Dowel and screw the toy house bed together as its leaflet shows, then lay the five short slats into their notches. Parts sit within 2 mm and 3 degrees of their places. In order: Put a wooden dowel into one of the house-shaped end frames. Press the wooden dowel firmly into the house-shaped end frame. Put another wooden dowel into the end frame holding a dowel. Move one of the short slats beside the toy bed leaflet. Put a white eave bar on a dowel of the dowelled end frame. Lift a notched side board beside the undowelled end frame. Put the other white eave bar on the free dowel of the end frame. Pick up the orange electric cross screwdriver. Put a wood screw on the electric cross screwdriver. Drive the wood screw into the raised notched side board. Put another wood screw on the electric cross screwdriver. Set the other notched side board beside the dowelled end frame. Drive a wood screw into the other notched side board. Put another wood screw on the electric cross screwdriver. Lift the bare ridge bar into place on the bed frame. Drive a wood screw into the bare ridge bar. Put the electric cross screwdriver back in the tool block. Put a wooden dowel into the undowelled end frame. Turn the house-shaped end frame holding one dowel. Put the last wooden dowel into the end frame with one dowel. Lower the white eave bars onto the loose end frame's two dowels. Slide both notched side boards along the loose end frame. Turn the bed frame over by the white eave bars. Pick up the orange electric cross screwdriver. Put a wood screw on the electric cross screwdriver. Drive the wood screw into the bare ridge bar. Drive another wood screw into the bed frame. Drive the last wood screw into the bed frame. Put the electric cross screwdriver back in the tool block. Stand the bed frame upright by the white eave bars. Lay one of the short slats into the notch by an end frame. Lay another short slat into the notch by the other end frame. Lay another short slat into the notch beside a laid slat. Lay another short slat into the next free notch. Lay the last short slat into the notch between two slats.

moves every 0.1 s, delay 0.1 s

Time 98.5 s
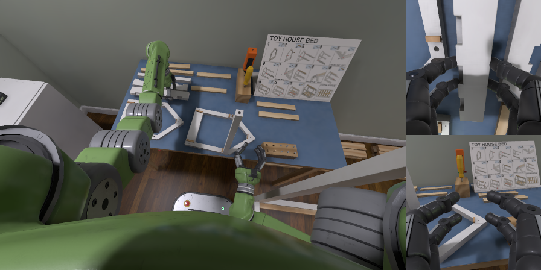C564 R550650311525499597597501475036t518474646i518526646m482526646r482474647e597622216 L457664399503600506508494599037t518527645i518473645m482473645r482526645e454610318

L497451488519479489500
L497447485520479488500
L497446482520478488500
L498446479519478488500
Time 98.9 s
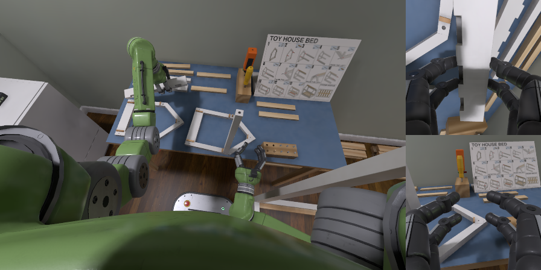C564 R551650312525499597597501475036t518474646i518526646m482526646r482474647e598622216 L456645395512593534479469593037t518527645i518473645m482473645r482526645e452619307

L498447476519479487500
L497450473520479487500
Re500500501 L497453471520478488500e503518465
L497457471520478488500
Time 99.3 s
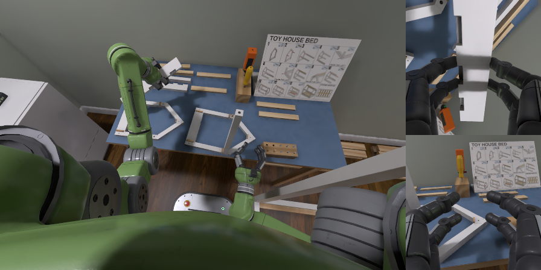C564 R550650312525499597597501475036t518474646i518526646m482526646r482474647e597622216 L455623386512576564444452568037t518526645i518473645m482473645r482526645e451626291

L498462471520478488500
L498467470520478488500
L498473470520478488500
L498480472521478488500
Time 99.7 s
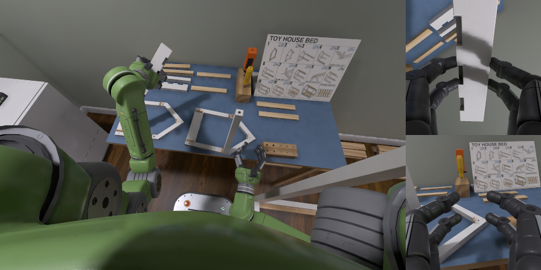C564 R550650312525499597597501475036t518474646i518526646m482526646r482474647e597622216 L453607374499553585419450530037t518526645i518473645m482473645r482526645e453633275

L498487474521478488500e499508445
Re500500500 L498494475520478488500e493500443
L498503478520478489500e486498449
L499511481521478489500
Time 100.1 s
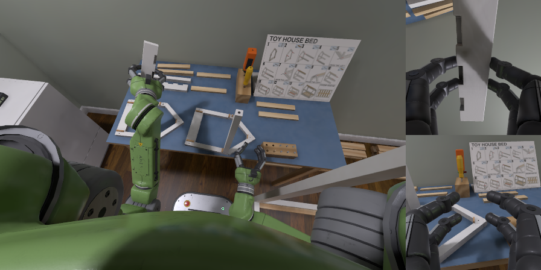C564 R550650312525499597597501475036t518474646i518526646m482526646r482474647e597622216 L451602362473525593408466482037t518526645i518473645m482473645r482526645e451636248

L500520486521479489500
L501527491520479489500
L502529496518481490500
L502528498516484492500
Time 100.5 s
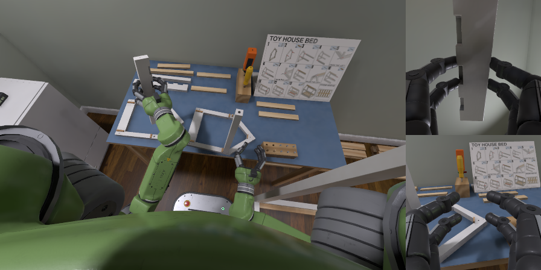C564 R550650312525499597597501475036t518474646i518526646m482526646r482474647e597622216 L451612358448506585415491448037t518526645i518473645m482473645r482526645e447637244

L501526499510490495500
L500523499504495498500
L499515499501498499500
hold
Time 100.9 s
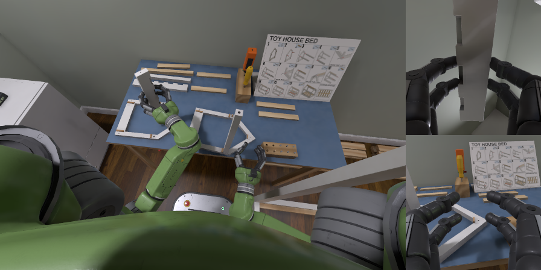C564 R550650312525499597597501475036t518474646i518526646m482526646r482474647e597622216 L451621357440500580420501440037t518526645i518473645m482473645r482526645e447638245

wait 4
L499500500
hold
hold
hold
L501503500
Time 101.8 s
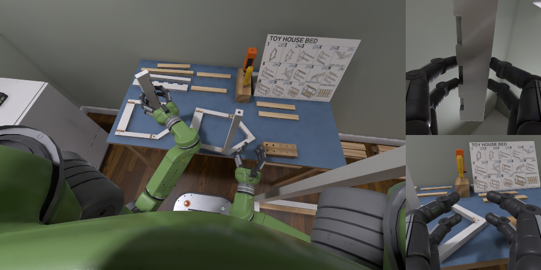C564 R550650312525499597597501475036t518474646i518526646m482526646r482474647e597622216 L451622357440500580420501440037t518526645i518473645m482473645r482526645e447638245

L501507500500501500500
L501507500
L500506499
hold
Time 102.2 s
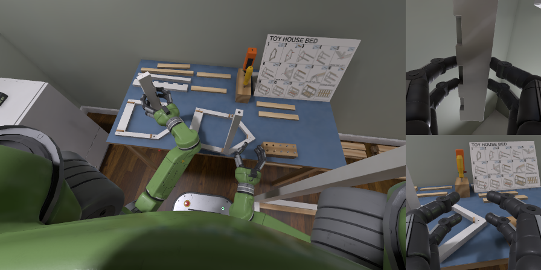C564 R550650312525499597597501475036t518474646i518526646m482526646r482474647e597622216 L451624358440500580420501440037t518526645i518473645m482473645r482526645e446638245

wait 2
Lt500479492i500532487m500531487r500469488
Lt500500501i500501500m500501500r500499500
Lt500501500i500499500m500499500r500501500
Lt500501500i500499500m500499500r500501500
Lt500501499i500499500m500499500r500501500
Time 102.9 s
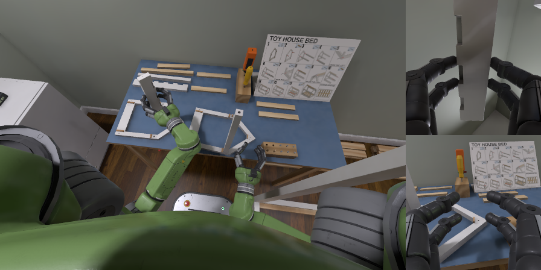C564 R550650312525499597597501475036t518474646i518526646m482526646r482474647e597622216 L451625357440501580420501440042t518529646i518471646m482471646r482529646e446638245

Lt500502500i500499500m500499500r500501500
Lt500508500i500492500m500492500r500508500
Lt500509501i500491501m500491501r500510501
Lt500506501i500493501m500493501r500507501
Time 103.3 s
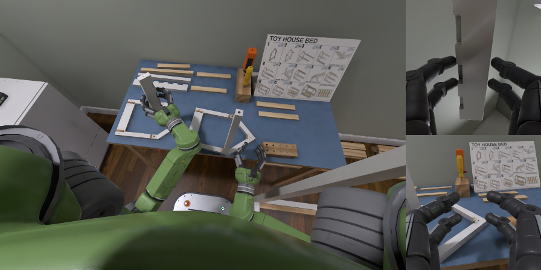C564 R550650312525499597597501475036t518474646i518526646m482526646r482474647e597622216 L451625358440500580420501440055t518536646i518465646m482465646r482535646e446638245

hold
hold
hold
hold
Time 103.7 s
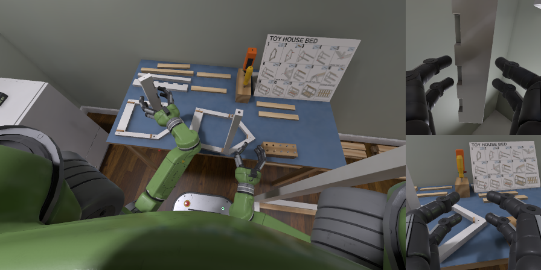C564 R550650312525499597597501475036t518474646i518526646m482526646r482474647e597622216 L451625357440500580420501440060t518538646i518462647m482462647r482538647e446638245

hold
hold
hold
L501500498i500501500m500501500r500499500
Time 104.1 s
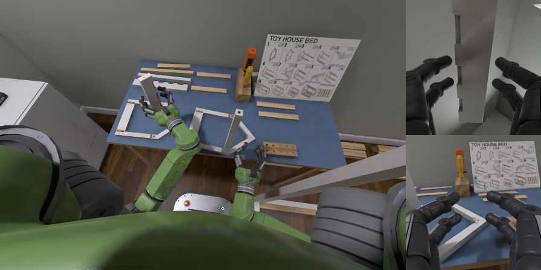C564 R550650312525499597597501475036t518474646i518526646m482526646r482474647e597622216 L451625357440500580420501440060t518538646i518462647m482462647r482538647e446638245

L508500488t500494500i500506500m500506500r500494500
L516500477499499500500t500488500i500512500m500512500r500488500
L520499473496496496500t500494500i500508499m500508499r500492499
L518497477492493491500t500481494i500529491m500529491r500471491
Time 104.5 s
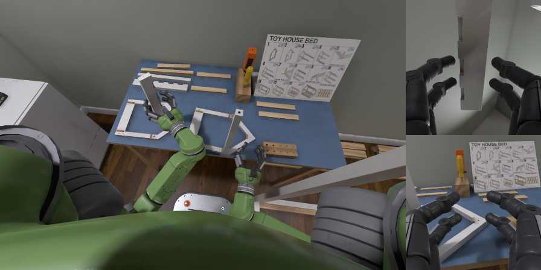C564 R550650312525499597597501475036t518474646i518526646m482526646r482474647e597622216 L456625351440502580420500440045t518530647i518469647m482469647r482531647e444638244

L510495486487490485500t500498500i500502500m500502500r500497500
L503493495484489480500t500490498i500513497m500513497r500487497
L499492499482492477500t500506503i500490504m500490504r500510504
L497491499482497474500
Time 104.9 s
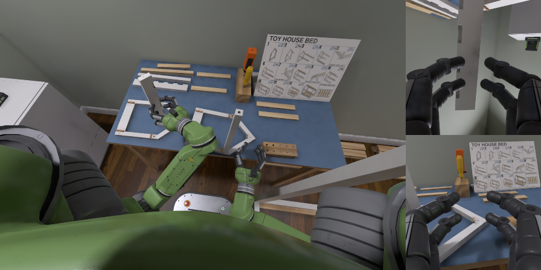C564 R550650312525499597597501475036t518474646i518526646m482526646r482474647e597622216 L460624345434532568430505429023t518521645i518482644m482482644r482518644e451638253

L495491498484503473500
L494491498487509474500
L492491498490514475500
Re500501500 L491492498493517476500e490487494
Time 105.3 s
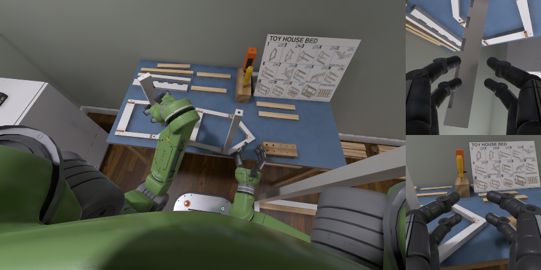C564 R550650312525499597597501475036t518474646i518526646m482526646r482474647e597622216 L458621345463570561427519434036t518526647i518474647m482474647r482525647e457635262

L491494497498520478500e487488482
L491495496502523480500e490493476
L490496496506525483500
L489497497509526486500
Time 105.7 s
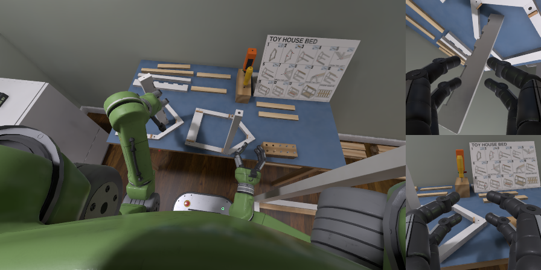C564 R551651312525499597597501475036t518474646i518526646m482526646r482474647e597622216 L456620344501575566419539456036t518526647i518474647m482474647r482526647e454633256

L488498497513526490500
L487499497516525493500
L486500497518524496500
L485501497520523499500
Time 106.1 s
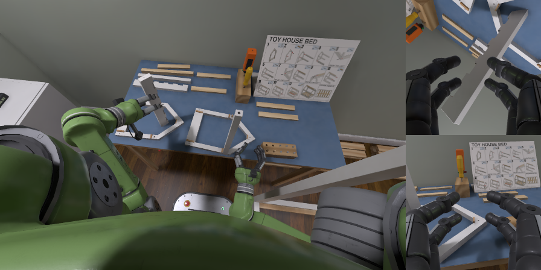C564 R550651312525499597597501475036t518474646i518526646m482526646r482474647e597622216 L451619343537559571417555498036t518526647i518474647m482474647r482526647e456634250

L484502497522522503500
L483502498522521505500
L483503499522520508500
L482504500522519510500
